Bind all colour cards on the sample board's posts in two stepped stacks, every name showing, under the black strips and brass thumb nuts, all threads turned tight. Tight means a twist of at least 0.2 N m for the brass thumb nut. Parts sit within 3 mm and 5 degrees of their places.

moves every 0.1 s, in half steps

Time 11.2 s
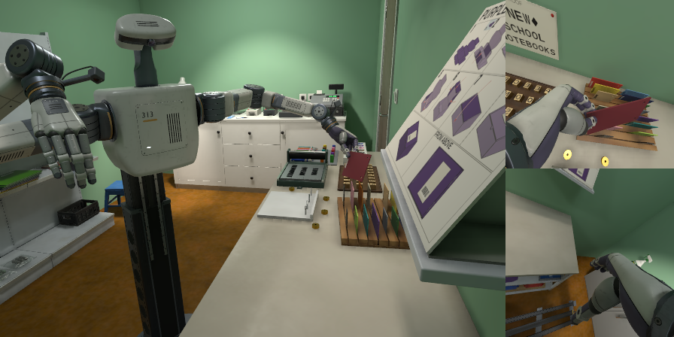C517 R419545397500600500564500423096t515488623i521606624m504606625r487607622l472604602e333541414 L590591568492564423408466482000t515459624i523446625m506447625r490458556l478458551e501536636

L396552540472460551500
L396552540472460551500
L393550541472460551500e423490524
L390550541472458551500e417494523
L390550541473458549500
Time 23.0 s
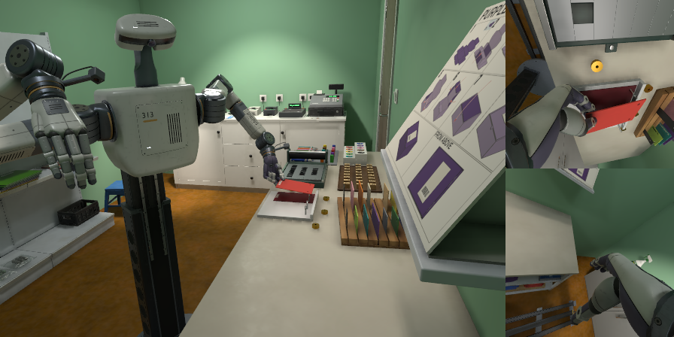C517 R419545397500600500564500423096t515488623i521606624m504606625r487607622l472604602e333541414 L529621590533517407512402486000t515460623i524447625m506447625r490458556l478459551e463526644

hold
L503508499498496499500
L503516499497492498500
L502516501
L500512500
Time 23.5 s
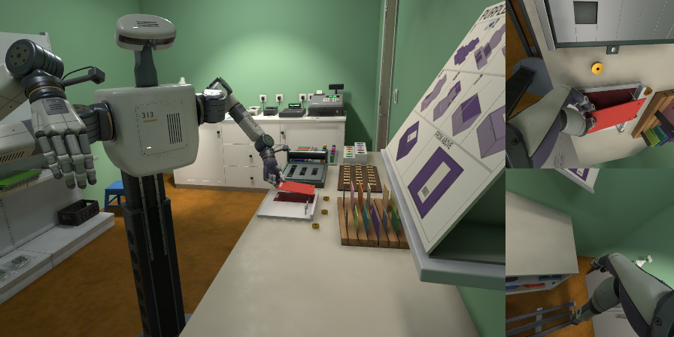C517 R419545397500600500564500423096t515488623i521606624m504606625r487607622l472604602e333541414 L529624590536516408512401488000t515460623i523447625m505448625r490457556l478459551e462529644

L500510500
L501508498
L503508499503500507500
L503508499503500514500
L503506499504500517500
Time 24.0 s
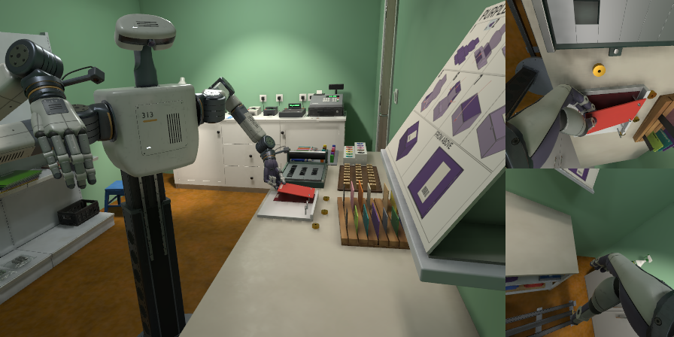C517 R419545397500600500564500423096t515488623i521606624m504606625r487607622l472604602e333541414 L529626590535518408516402487000t515460623i523447625m505448625r490457556l478459551e466528644

L503506499505498515500
Le518492497
hold
L500500500500500500500t502481492i497511495
L500500500
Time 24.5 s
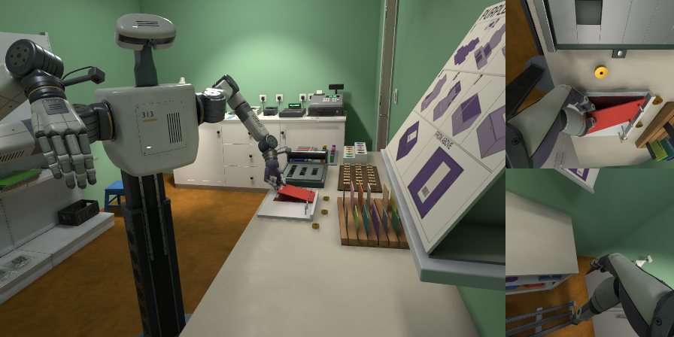C517 R419545397500600500564500423096t515488623i521606624m504606625r487607622l472604602e333541414 L530627590535523409523404485000t515460623i523447625m505448625r490457556l478459551e470526643

hold
Lt501490497i499506498m500504498
L500498500t501500500i501500500m500500501
L500496500t500502500i501498500m500498500
L500494500t500504500i500496500m500496500
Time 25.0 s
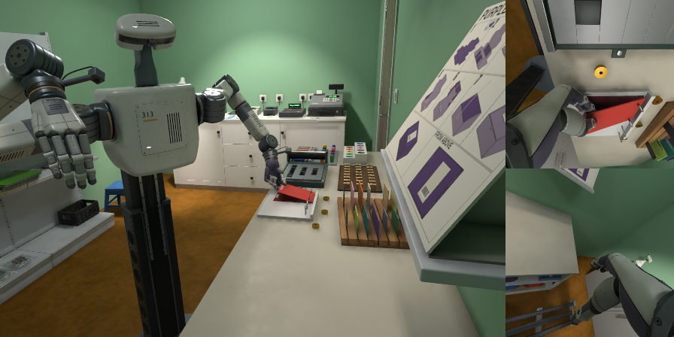C517 R419545397500600500564500423096t515488623i521606624m504606625r487607622l472604602e333541414 L530627589535523409523404485001t515462624i523446625m505447626r490457556l478459551e470526643

L497494501t500505499i500492500m500493499r500501502l500501502
L496492502t500505500r500503503l501503503
L488494507t501502500i500496500m501496500r500502506l501502505
L477496514r500501504l500501503
L465496521t500500501l500500502
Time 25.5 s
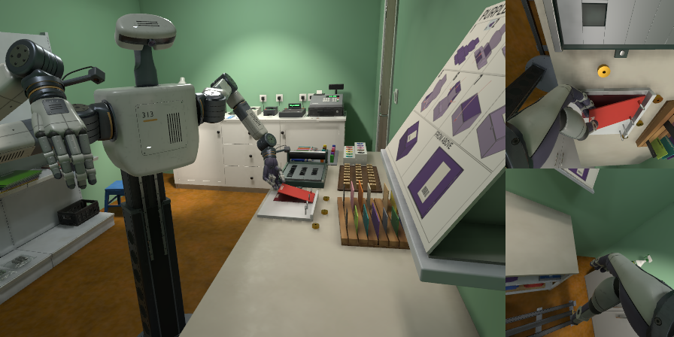C517 R420545397500600500564500423096t515488623i521606624m504606625r487607622l472604602e333541414 L527625591535523409523404485013t515467624i523439625m506440625r490460561l479461556e467524643

L459494526r500500502l500500502
L464492527
L472488525r500500502
L484474521r500500502l501500502
L496456517501502498500r500500502e492456490
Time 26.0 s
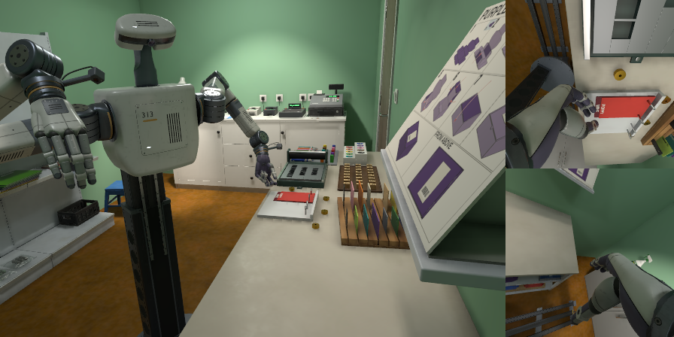C517 R419545397500600500564500423096t515488623i521606624m504606625r487607622l472604602e333541414 L520622597535523409523404485013t515467625i523439625m506440625r490460564l479461558e458521643

L519440503505512489500r500500502e508446488
L551430487513524473500l500500501
L578434471520534461500
L592448464523540453500
L594464461524544451500
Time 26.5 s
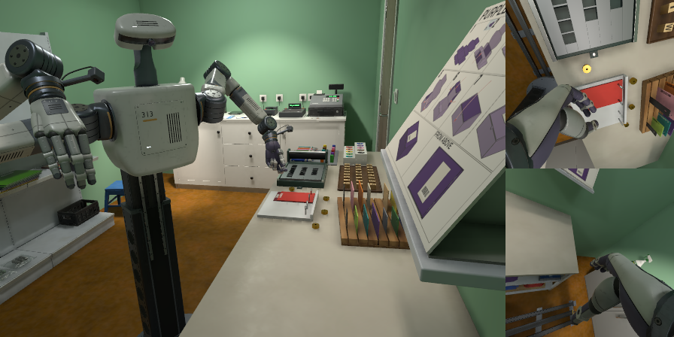C517 R419545397500600500564500423096t515488623i521606624m504606625r487607622l472604602e333541414 L532607593520528406494405470013t515467625i523439625m506439625r490460566l479461560e463511640

L594476461522544450500
L594484461524542451500
L594490458524540451500
L594494458524542451500
L592498457522542450500
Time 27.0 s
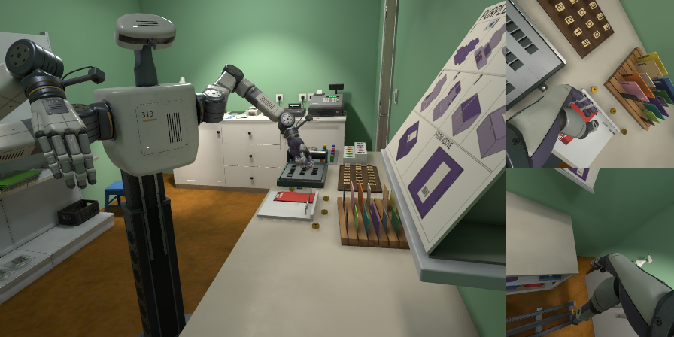C517 R419545397500600500564500423096t515488623i521606624m504606625r487607622l472604602e333541414 L556603583499544410443426464013t515467625i523439625m506439625r490460566l479461560e478516641

L594498458522542450500
L591498458524542451500
L589498457524542451500
L589498457524542451500
L589498457524542451500
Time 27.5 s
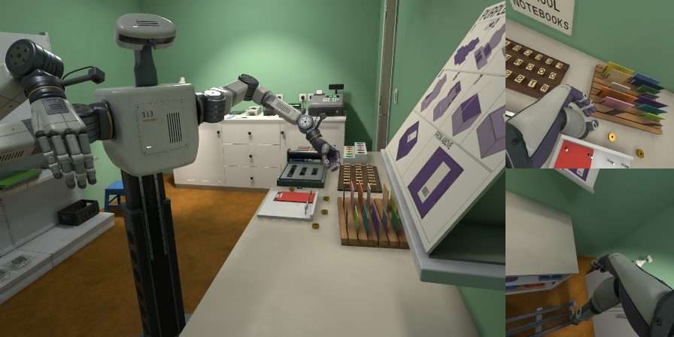C517 R419545397500600500564500423096t515488623i521606624m504606625r487607622l472604602e333541414 L579603573490565424408466482013t515467625i523439625m506439625r490460566l479461560e495527638

L589498457525540450500
L583508456523538453500
L578524452522538455500
L560540458515530465500
L533548471510516480500
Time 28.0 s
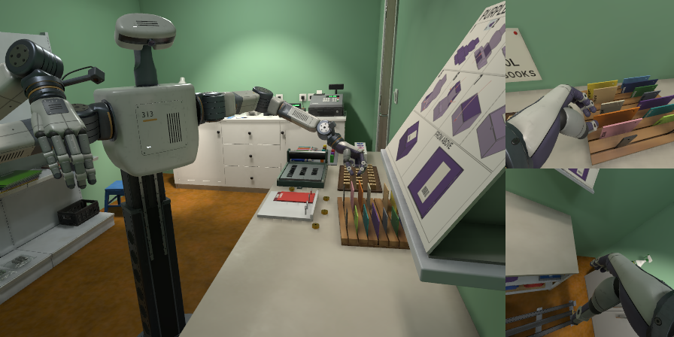C517 R419545397500600500564500423096t515488623i521606624m504606625r487607622l472604602e333541414 L599608562496581441401505512013t515467625i523439625m506439625r490460566l479461560e510541630

L509540487
L499520494
hold
hold
hold
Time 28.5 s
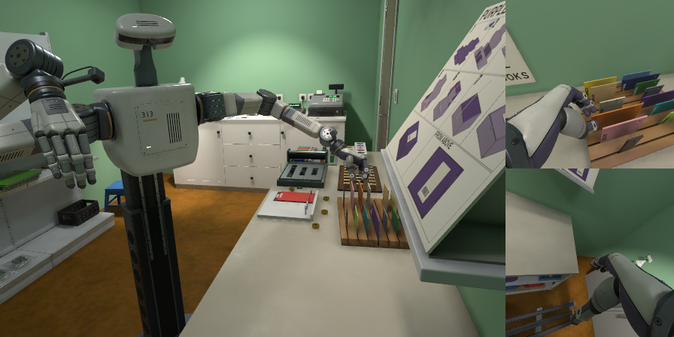C517 R419545397500600500564500423096t515488623i521606624m504606625r487607622l472604602e333541414 L601613560497582443401507514013t515467625i523439625m506439625r490460566l479461560e513542628

hold
L499518490498500499500t500494500i501505500m500504500
L496530481
L496526483t500494500i500505500m500504500
Lt500494500i500506500m500504501
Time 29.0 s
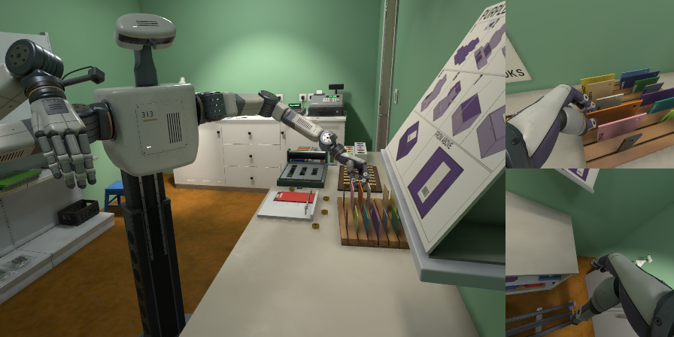C517 R419545397500600500564500423096t515488623i521606624m504606625r487607622l472604602e333541414 L600617558498581442401507514004t515462625i524443626m506443625r490460566l479461560e514544627

Lt500495500i500506500m500504501
Lt500498500i500503500m500505500
L500500500t501493497i499503498m500502498
Lt502484494i498506497m500505496r500500498l500499498
Lt503477491i497509496m499507495r500500497l501500497
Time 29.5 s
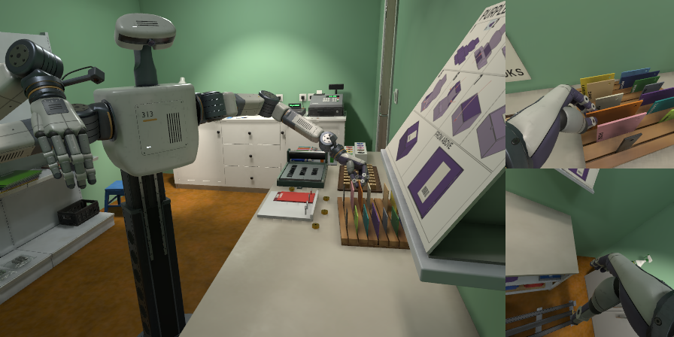C517 R419545397500600500564500423096t515488623i521606624m504606625r487607622l472604602e333541414 L600618558498581442401507514000t515460625i524446626m506445625r490460565l479461559e514544626

L500496500t502478491i497510496m499509495l501500497
L500474500r500500497l501499497
L500448500i498511495r500500497l501500497
L500416500t503480492l500500498
L498394499i498511496r500500497l500500498
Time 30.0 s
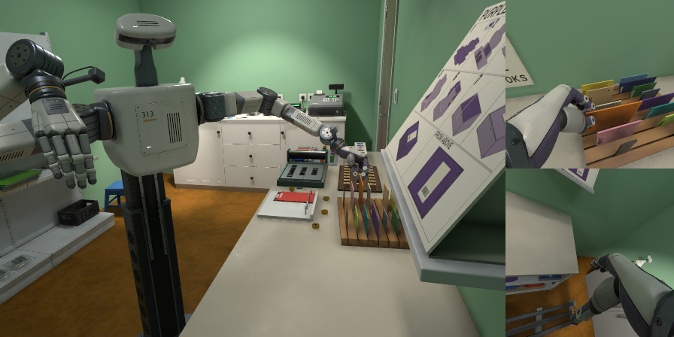C517 R420545397500600500564500423096t515488623i521606624m504606625r487607622l472604602e333541414 L600608558498581442401507514000t515458625i524446625m506445625r490460560l479461555e513539628

L494378501498498503500
L486384507495492508500i497510496r500499497l500499498
L464420520487478525500
L439472532480466539500
L426514538474460548500r499499499l500499499
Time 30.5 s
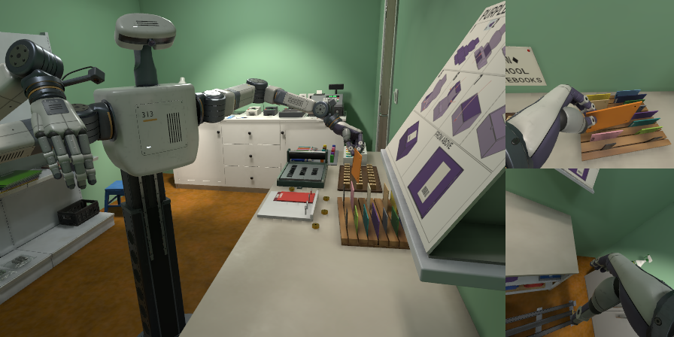C517 R419545397500600500564500423096t515488623i521606624m504606625r487607622l472604602e333541414 L593586561494576435400493500000t515458625i524446626m506446625r491459557l479460552e503529634

L422538540472458551500
L423550539472458551500
L422552540474458552500r500499499l500499499
L423550539475458550500
L423548539475458550500
